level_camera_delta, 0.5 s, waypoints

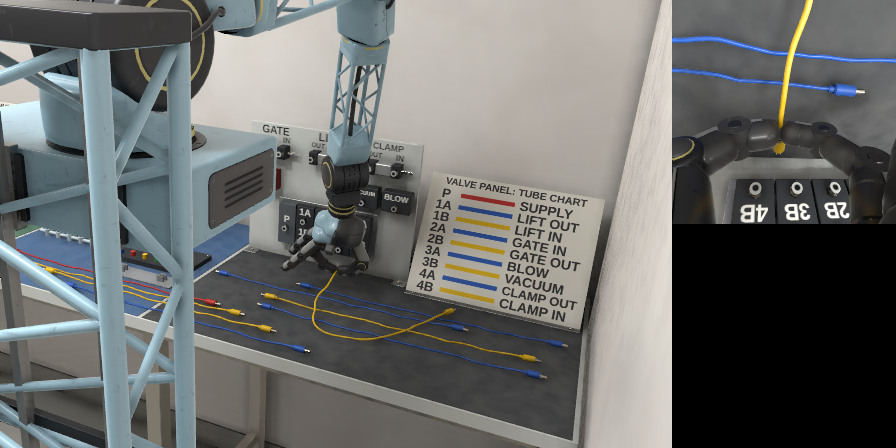R 39 626 1381, -1 96 29, -96 -9 26, 0, tips 0 -15 158, 30 114 166, 0 6 160, -30 116 164. Camera 1528, 2 34 94, 100 -6 0

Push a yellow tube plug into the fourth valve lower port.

R499499497499500500500t500507497i500499500m500490494r500487509
